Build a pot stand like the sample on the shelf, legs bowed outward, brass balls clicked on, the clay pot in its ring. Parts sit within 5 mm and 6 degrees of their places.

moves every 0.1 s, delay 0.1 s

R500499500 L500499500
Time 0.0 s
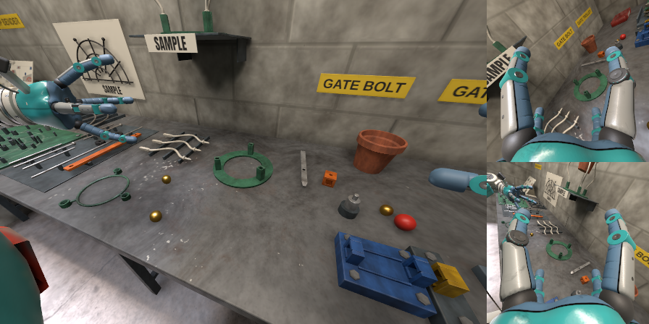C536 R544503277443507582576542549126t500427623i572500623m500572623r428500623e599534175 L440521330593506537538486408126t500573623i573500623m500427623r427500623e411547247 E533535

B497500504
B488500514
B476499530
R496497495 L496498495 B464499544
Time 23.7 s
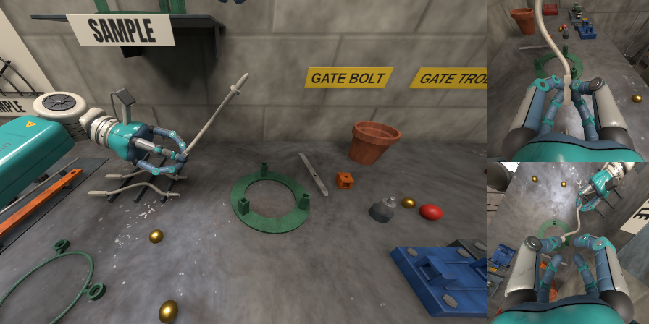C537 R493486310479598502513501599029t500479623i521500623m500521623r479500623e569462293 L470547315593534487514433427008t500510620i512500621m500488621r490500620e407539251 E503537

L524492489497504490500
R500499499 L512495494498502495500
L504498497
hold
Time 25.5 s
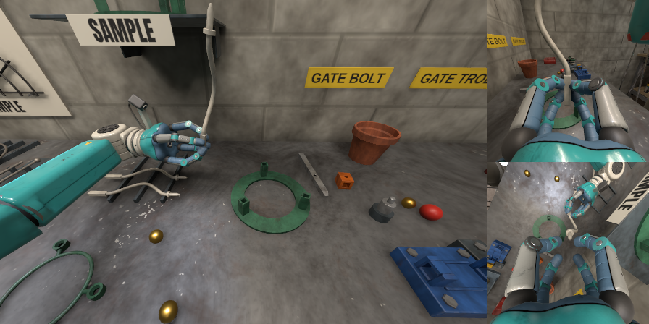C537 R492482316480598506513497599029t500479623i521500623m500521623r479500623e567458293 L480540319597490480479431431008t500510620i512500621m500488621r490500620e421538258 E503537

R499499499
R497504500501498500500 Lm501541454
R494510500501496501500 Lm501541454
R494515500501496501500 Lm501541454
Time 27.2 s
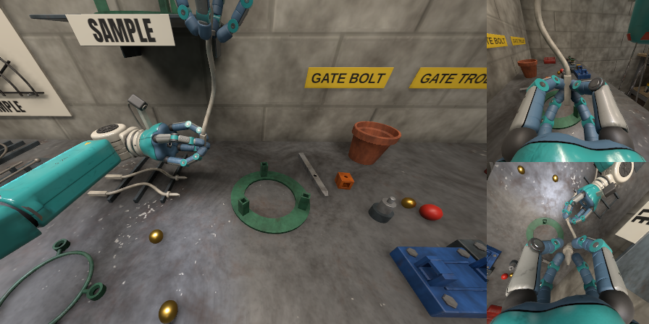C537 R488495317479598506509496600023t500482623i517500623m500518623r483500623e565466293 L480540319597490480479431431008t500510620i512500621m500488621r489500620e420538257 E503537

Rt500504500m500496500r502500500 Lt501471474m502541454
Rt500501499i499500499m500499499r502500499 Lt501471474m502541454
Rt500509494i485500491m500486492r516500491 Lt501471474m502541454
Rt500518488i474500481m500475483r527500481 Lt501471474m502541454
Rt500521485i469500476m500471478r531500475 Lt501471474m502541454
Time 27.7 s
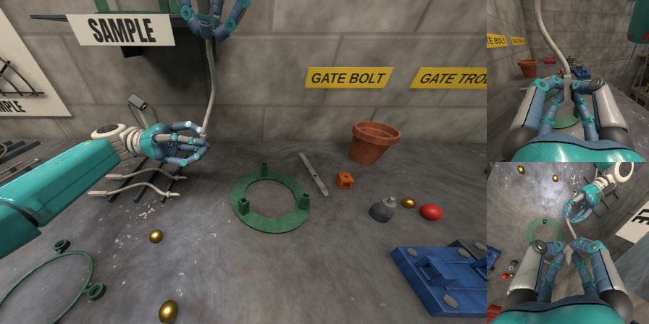C537 R488495317479598506509496600011t500488622i513500622m500513622r488500622e565466293 L480540319597490480479431431008t500510620i512500621m500488621r489500620e420538257 E503537

Rt500524482i465500470m500467473r535500469 Lt501471474m502541454
R500498499t500526480i464500467m500466470r536500466 Lt501471474m502541454
Rt500526479i463500465m500465468r537500464 Lt501471474m502541454r538500462
Ri463500464m500464467r538500463 Lt501472477i460500453m502539458r537500466
Rt500526479 Lt501477482i463500462m502536467r532500474
Lt501484489i471500477m502527480r523500485
L499499499t500494497i489500494m501511495r509500496
L496499500500500500500t500501500i501500500m500499500r500500499
R501498499 L487500502t500502500i501500500m500499500r499500500
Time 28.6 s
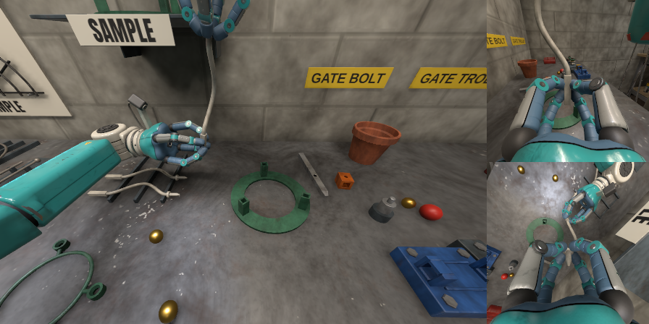C537 R488495317479598506509496600009t500489621i511500621m500512621r489500622e565466293 L480540319597490480479431431010t500511620i512500622m500488622r489500621e420538257 E503537

R505499501500499499500 L477501503t500502499i502500499m500498499r498500499
R518504507500496497500 L469502504500499503500t500503499i502500499m500498499r497500499e487496503
R531510513500493495500 L464502505500498507500t500507501i506500500m500493500r492500501
R539515520500489493500i464500468r539500460 L460503509501497512500t500509502i507500500m500492501r491500501
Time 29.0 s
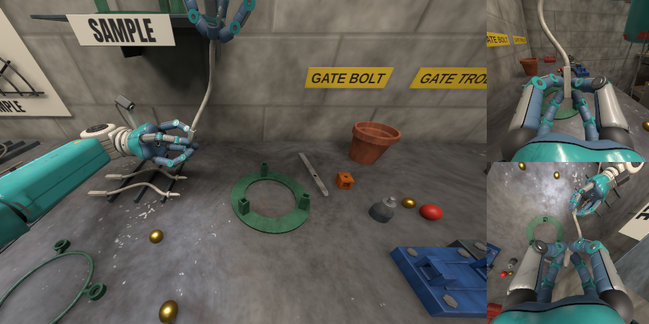C537 R490496317480598506507496600009t500489621i511500621m500512621r489500622e567467293 L473541320597491480479430431016t500514621i516500622m500485622r486500621e416537259 E503537

R540516526500487492500i463500465m500464466 L457504512501496516500t500506502i506500501r493500502
R535518532499486491500 L456504514501495518500
R529519535499486491500 L459503514501495518500t500501501
R520520530499488492500m500464467r538500462 L462503513501496518500m500499501
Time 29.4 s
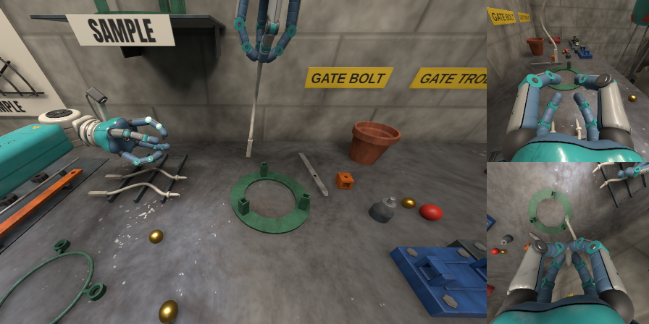C537 R506503328489599503490496599009t500490621i511500621m500512621r489500622e574468293 L455544325598510485497429430031t500522622i522500622m500478622r478500622e404532260 E503537

R512520522499492494500 L465503511501497519500
R504513510499496497500 L469502510501498519500
R501505502 L473502509501498519500
L475502508501498519500e489487506
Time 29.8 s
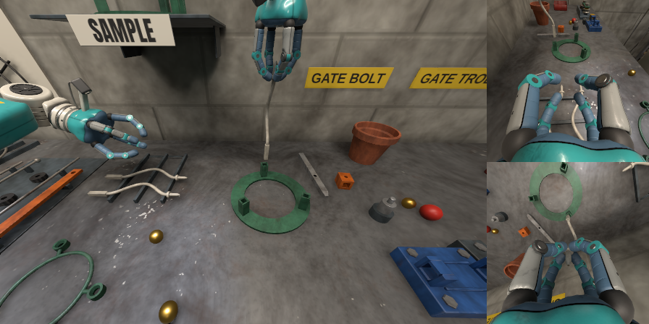C538 R514513340500600499475501597009t500490621i511500621m500512621r489500622e569470293 L437547332591541492523433430033t500523623i523500623m500477623r477500623e394525263 E503537

R500498499501500500500 L477503506501499519500e491489506
L479504505501499519500
L481506504501499519500
L483508502501500519500
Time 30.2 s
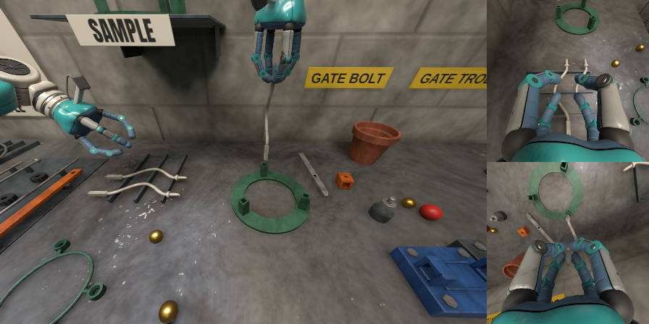C537 R514513340500600500474500597009t500490621i511500621m500512621r489500622e569470293 L427549335578562494541442429033t500523623i523500623m500477623r477500623e389520265 E503537

L484510501501500519500
L486511499501500518500
L487512498502500518500
L488514497502500519500
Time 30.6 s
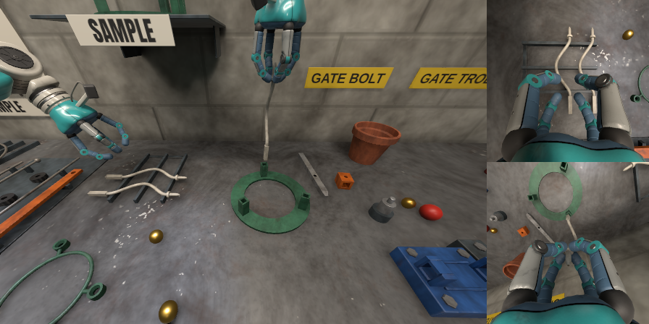C537 R514513340500600500475500597009t500490621i511500621m500512621r489500622e569470293 L418554336555584496557459429033t500523623i523500623m500477623r477500623e386516266 E503537

L488514497501500519500
L489514497501500519500
L488513497502500519500e500502499
L488514497502501519500
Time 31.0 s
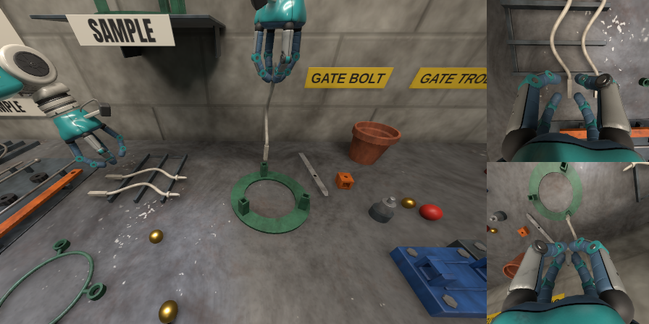C537 R514513340500600500475500597009t500490621i511500621m500512621r489500622e569470293 L412562336528596498566478428033t500523623i523500623m500477623r477500623e384515265 E503537

L490513497501501517500
L493507498501500511500
hold
hold
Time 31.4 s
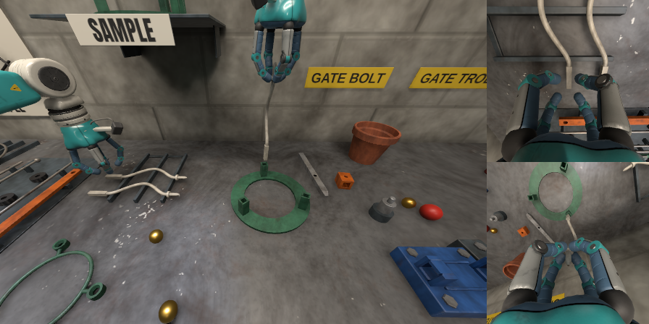C537 R514513340500600500475500597009t500490621i511500621m500512621r489500622e569470293 L408567335506600499569495428033t500523623i523500623m500477623r477500623e384516265 E503537

hold
hold
hold
R500500499
R500501500499499500500
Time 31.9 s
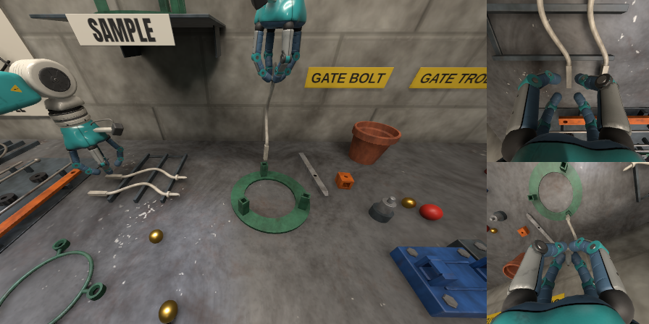C537 R514513340500600500475500597009t500490621i511500621m500512621r489500622e569470293 L407567335505600500569497428033t500523623i523500623m500477623r477500623e384516265 E503537

R500502501
R499503502499499500500
R499503502
R500503501
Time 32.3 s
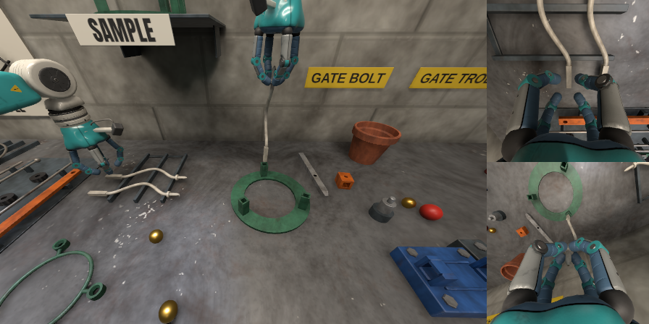C537 R514515341500600498473502596009t500490621i511500621m500512621r489500622e568470293 L407567335505600500569496428033t500523623i523500623m500477623r477500623e384516265 E503537

R500504500500499500500
R500504499
R500504499
R500504499t500526480m501464467r538500461
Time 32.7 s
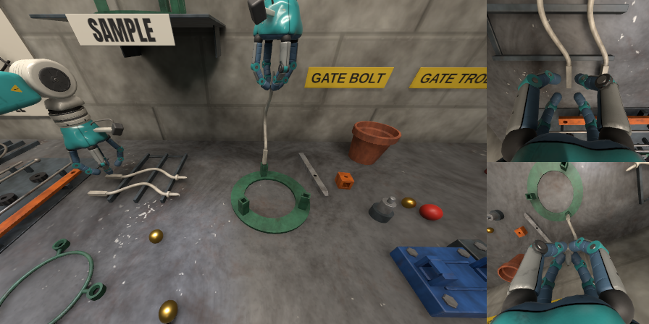C537 R514517341500600498473502596009t500490621i511500621m500512621r489500622e567472293 L407567335505600500569496428033t500523623i523500623m500477623r477500623e384516265 E503537

R500504499
R500503499
R500503499
R500504499
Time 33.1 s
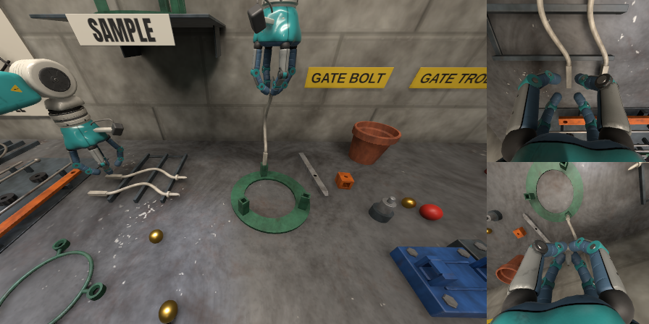C537 R514520342500600498473502596009t500490621i511500621m500512621r489500622e567473293 L407567335505600500569496428033t500523623i523500623m500477623r477500623e384516265 E503537

R500504499
R500504499
R500505499i463499465m501465468
R500506500
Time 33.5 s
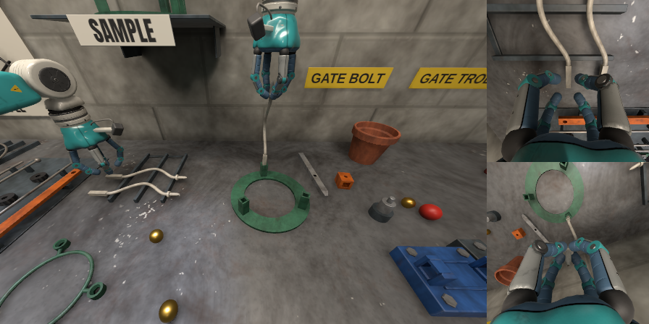C537 R514522341500600498472502596009t500489621i511500621m500512621r489500622e567474293 L407567335505600500569497428033t500523623i523500623m500477623r477500623e384516265 E503537

R500506500e499499501
R500507500e500500500
R501506500
R501506500
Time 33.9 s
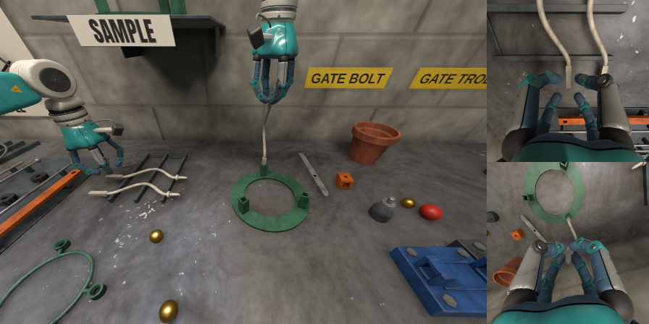C537 R514524341500600498472502596009t500489621i511500621m500512621r489500621e567474293 L407567335505600500569497428033t500523623i523500623m500477623r477500623e384516265 E503537

R501507500
R500507500
R500507500
R500505500
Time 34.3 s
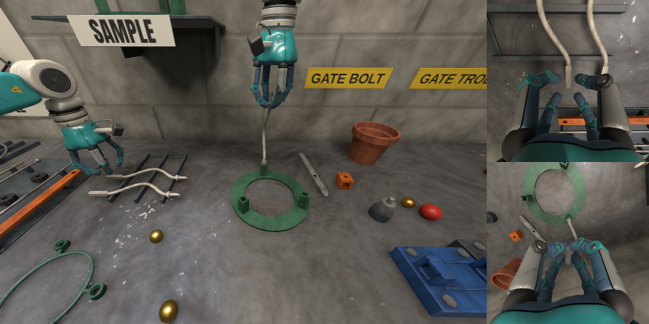C537 R514527342500600498472502596009t500489621i511500621m500512621r489500621e567476293 L407567335505600500569496428033t500523623i523500623m500477623r477500623e384516265 E503537

hold
hold
hold
hold
Rt500521485i468499474m501470476r534499469 L502505498
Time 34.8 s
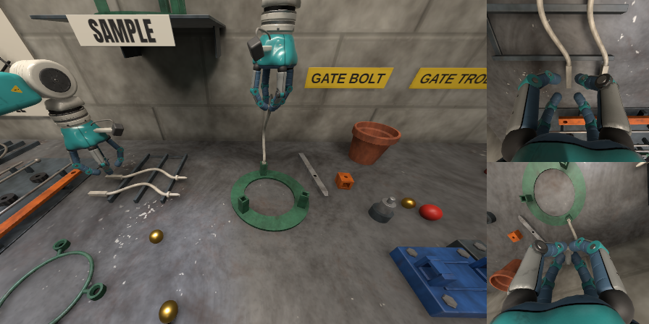C537 R514528342500600498473502596009t500489621i511500621m500512621r489500622e567477293 L407567335505600500569496428033t500523623i523500623m500477623r477500623e384516265 E503537

R500499499t500514491i477499484m501479486r525499481 L503512498
Rt500505497i491500496m500492496r510500495 L503515498
Rt500499500i501500500m500501500r499500500 L501514499
Rt500498500i501500500m500502500r498500500 L501510499
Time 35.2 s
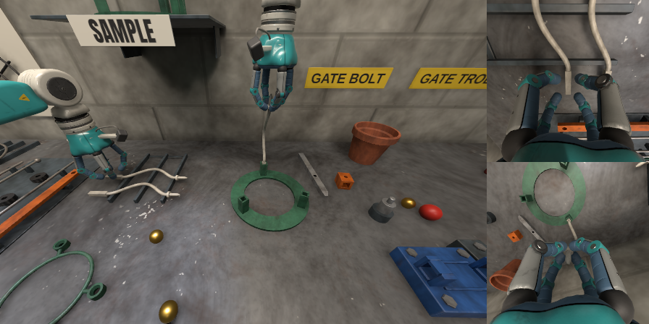C537 R514528342500600498473502596010t500489621i512500622m500512621r489500622e567477293 L408572335505600500569496428033t500523623i523500623m500477623r477500623e385517265 E503537

Rt500497500i502500500m500503500r498500500 L501506499
Rt500497500i503500500m500503500r497500500
Rt500494501i506500500m500506501r493500500
Ri506500500 Lt500496500i497500501m500505500r503500500
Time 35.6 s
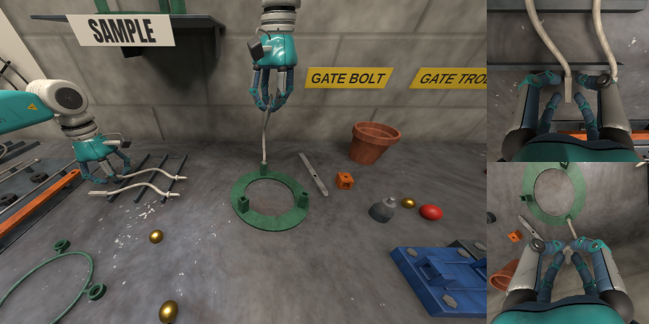C537 R514528342500600498473502596016t500485622i515500622m500515621r486500622e567477292 L409575335505600500569496428033t500523623i523500623m500477623r477500623e386518264 E503537

Rt500496501i505500501m500504501r495500501 Lt500489500i489500501m500511500r511500500
Rt500498501r497500501 Lt500489496i485500494m500516493r515500494
Lt500498500i497500500m500503500r502500500
Rt500499500 Lt500499500i498500499m500502499r501500500
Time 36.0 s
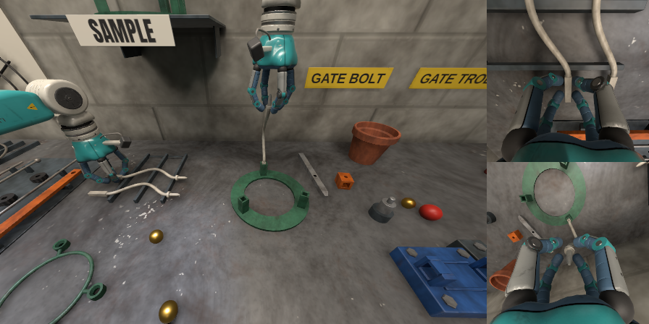C537 R514528342500600498473502596026t500480623i520500623m500520622r480500623e567477292 L409575335505600500569496428017t500515623i515500623m500485623r485500622e386518264 E503537

Rm500501501 Lt500483491i477500486m500523486r523500487
Lt500469476i460500463m500540463r540500464
Lt500465465i457500447m500543447r543500447
Lt500467469i459500452m500541452r541500452
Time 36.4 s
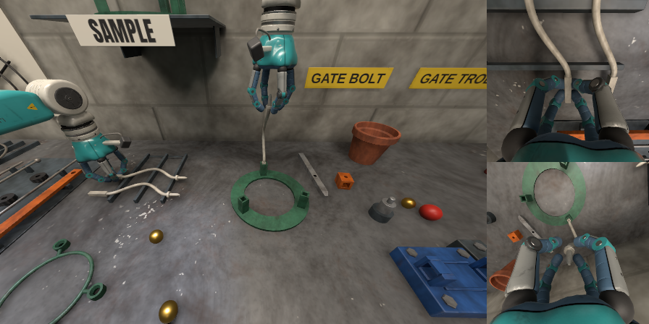C537 R514528342500600498473502596028t500479623i521500623m500521623r479500623e567477292 L409575335505600500569496428011t500512621i512500621m500488621r488500621e386518264 E503537

Lt500469471i460500455m500540455r540500455
Lt500469470i459500453m500541453r540500454
Lt500468470i459500452m500541452r540500453
hold
R500497499 L500497499
R500491499 L500492499
R500484499 L500486499
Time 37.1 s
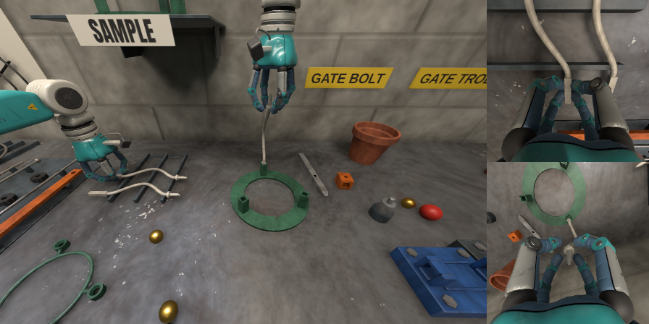C537 R514528342500600498473502596029t500479623i521500623m500521623r479500623e567477292 L409575335505600500569496428009t500511620i511500620m500489620r489500620e386518264 E503537

R499475497500500501500 L503480498500500498500e498498500
R497468492500499502500 L507476497499501494500e497499499
R492465482501496506500 L512477495499502488500e497500498
R488466471502494510500 L516480494499502483500
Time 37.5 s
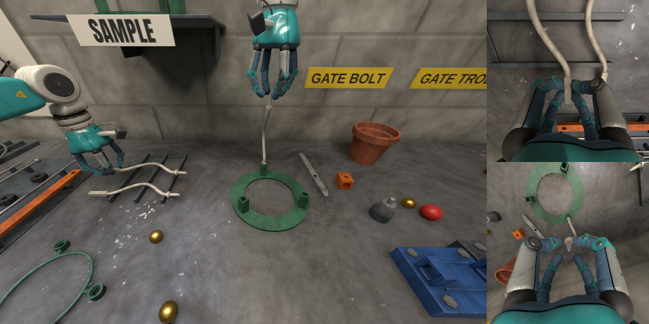C537 R513518340498600498472502596029t500479623i521500623m500521623r479500623e568472293 L410568334509600499568493427009t500511620i511500621m500489620r489500620e385517264 E503537

R490466463501494511500 L518482493499503481500
R492466459500495509500 L520482492498503481500
R490466458500496506500 L523483492498503481500
R487467460500497504500 L526486492498503481500
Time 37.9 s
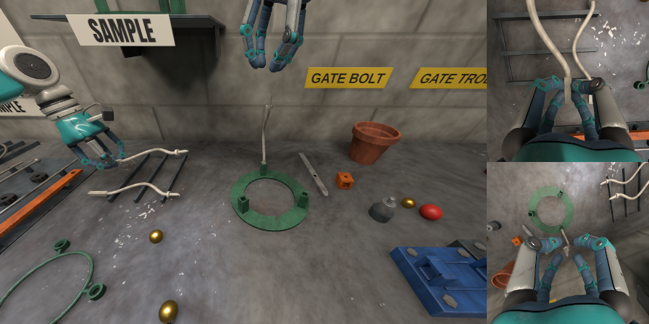C537 R509504326484599499464495593029t500479623i521500623m500521623r479500623e579470292 L418560331534594496561475425009t500511620i511500620m500489620r489500620e384518263 E503537

R483468464499499502500 L531488491497504481500
R480471470499500502500 L536490490496504481500e516513500
R484480481499500501500 L542492489496505482500e520515500
R492490490 L545493488496505482500e521515500
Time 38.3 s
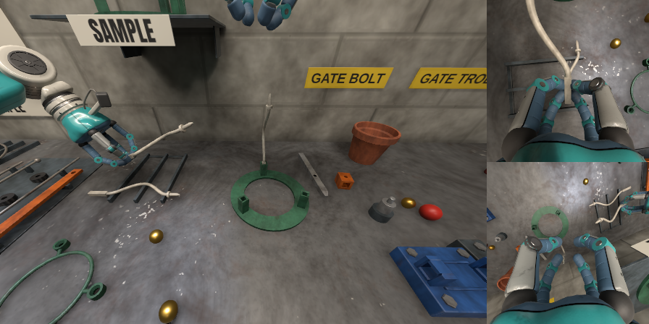C537 R502491311480598499462493592029t500479623i521500623m500521623r479500623e577465293 L433555328559580489547456424009t500511620i511500620m500489620r489500620e388522262 E503537

R498496496 L546493487495505482500e522515500
L545494486494505482500
L543494485494505482500
L542493484493504482500
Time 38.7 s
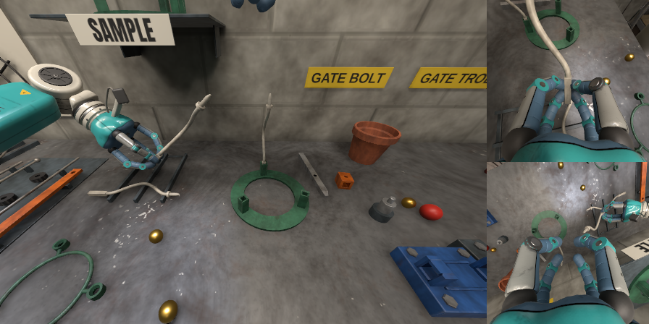C537 R500488308480598498462494592029t500479623i521500623m500521623r479500623e575464293 L453552322576561478527440425009t500511620i511500620m500489620r489500620e398528262 E503537

L541493483493505483500
L541493482493505483500
L541493481493505483500e529512495
L539493482493505484500e530511495
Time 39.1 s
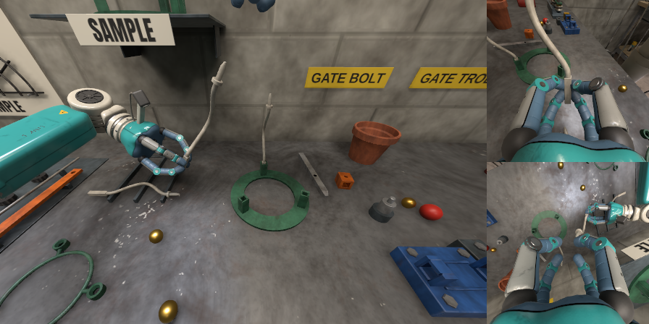C537 R500488308480598498462494592029t500479623i521500623m500521623r479500623e575464293 L471549315587537467504428431009t500511620i511500620m500489620r489500620e408533261 E503537

L531493485494504487500e525508496
L522495489496503490500
L511497494498501495500
hold
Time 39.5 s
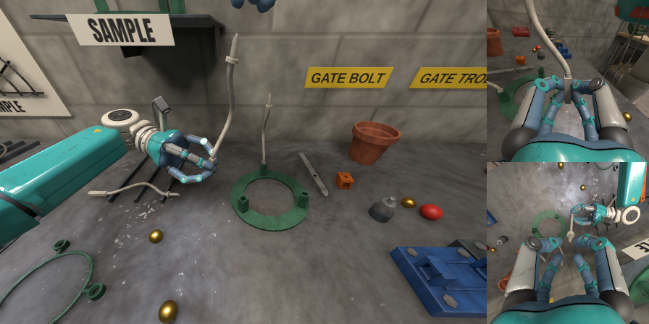C537 R500488308480598498462494592029t500479623i521500623m500521623r479500623e575464293 L485547308590515459485423438009t500511620i511500620m500489620r489500620e419537259 E503537

L500498499500500500500
hold
R499499499
R498505499500500502500
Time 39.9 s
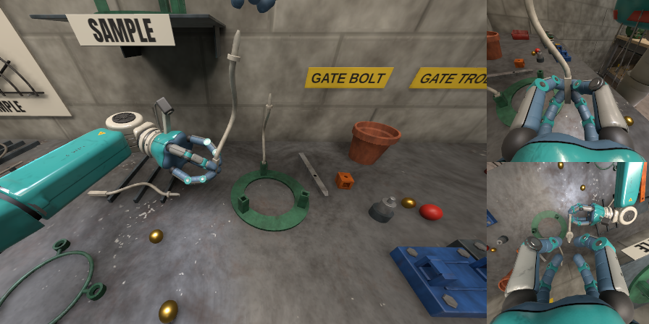C537 R500488308480598498462494592029t500479623i521500623m500521623r479500623e575464293 L486546308590514459484423438009t500511620i511500620m500489620r489500620e419537259 E503537

R496511500501501503500
R495515500
R495517499501500501500
R495518499e500507500
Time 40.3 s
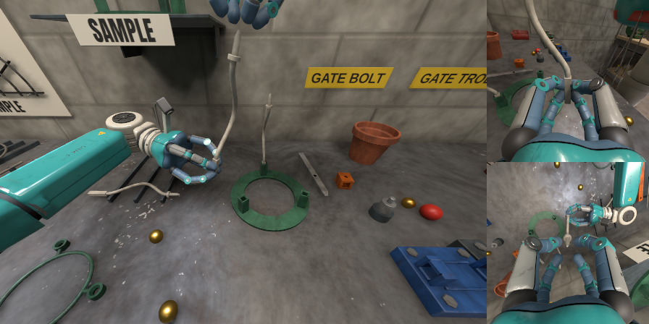C537 R498493309477597499463492593029t500479623i521500623m500521623r479500623e576467293 L486546308590514459484423438009t500511620i511500620m500489620r489500620e419537259 E503537

R496517499e500507500
R497512499
R497508498
hold
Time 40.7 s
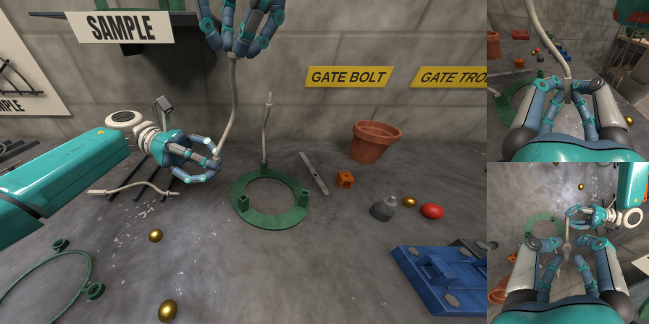C537 R496499309477597499463492592029t500479623i521500623m500521623r479500623e576470293 L486546308590514459484423438009t500511620i511500620m500489620r489500620e419537259 E503537

R500500498
L500499499t500468469i459500453
Rt500504500i496500500m500494500r505500500
hold
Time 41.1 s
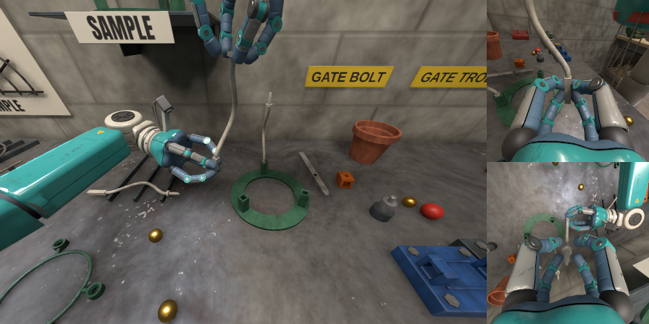C537 R496500308476597499463492592028t500479623i521500623m500521623r479500623e576471293 L486546308590514459484423438009t500511620i511500620m500489620r489500620e419537259 E503537

R500499499t500504500i495500500m500494500r505500500
Rt500504500i495500500m500494499r505500500
Rt500504500i495500500r505500500
Rt500504500i495500500m500497500
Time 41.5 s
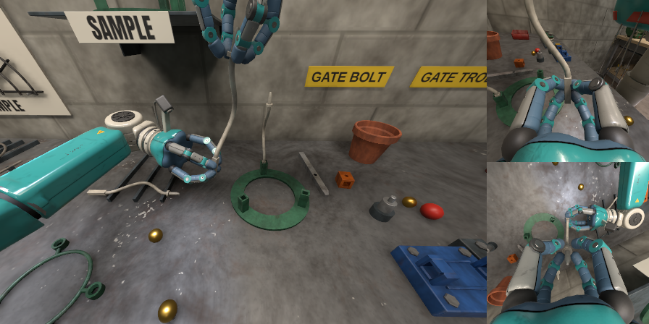C537 R496501309476597499463492592018t500484623i516500623m500515623r484500623e576471293 L486546308590514459484423438009t500511620i511500620m500489620r489500620e419537259 E503537

Rt500503498i494500497m500493497r507500496
Rt500511493i482500489m500481488r519500488
Rt500517489i475500482m500473481r527500481
Ri477500483m500475482r525500482
Rt500519487i474500480m500473479r529500478
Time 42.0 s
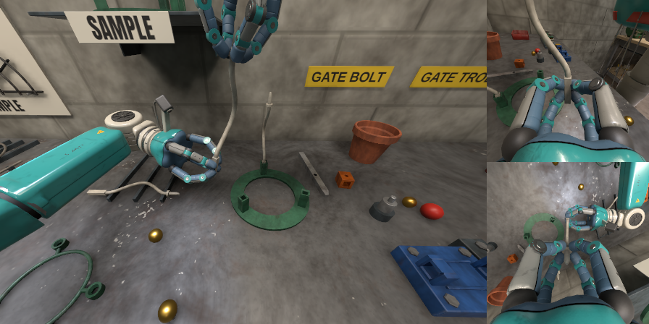C537 R496501309477597499463492592010t500487622i511500621m500511622r488500622e576471293 L486546308590514459484423438009t500511620i511500620m500489620r489500620e419537259 E503537

Rt500520486i474500480m500472478r530500477
Rt500521485i473500479r531500476
Ri472500478m500470476r532500474
Rt500522484i471500477m500469475r533500473
Rm500469474r533500472
hold
R500497499
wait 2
Lt500471474i462501462m500539460r538501460
Lt500475480i466501471m499535469r534501469
Lt500486491i480501488m500520487r520501487
L499499500t500499500i499500500m500501500r501500500
L493498502t500501500i501500500m500499500r499500500
R501497499500501500500 L483497506t500502499i502500499m500498499r499500499
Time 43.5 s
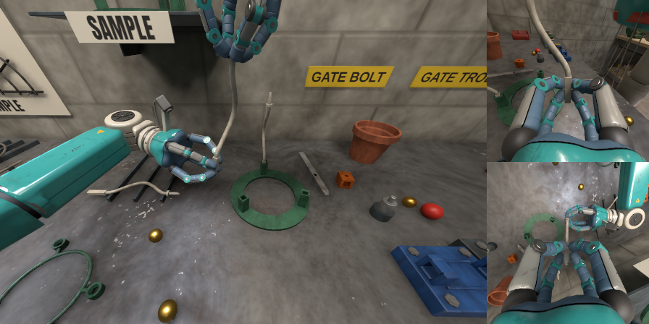C537 R496501309477597499463492593009t500487621i510500621m500510621r488500622e576471293 L486545308590514459484423438012t500513621i512500622m500488621r488500621e419537259 E503537

R503498499499505500500i472499477m499469474r533499472 L482496507t500502499i502500499m500498499r498500499
R506499500498510499500i472499478m499470475r533499472 L490497503500500501500t500505500i505500500m500494500r495500500
R510500501497514498500t500523483i472499478m499470475r533499472 L488500501502498506500t500508501i507500500m500492501r492500501
R512501501497517497500i472499478m499470475r534499471 L474506504503496512500t500506502i508500501m500492502r492500502
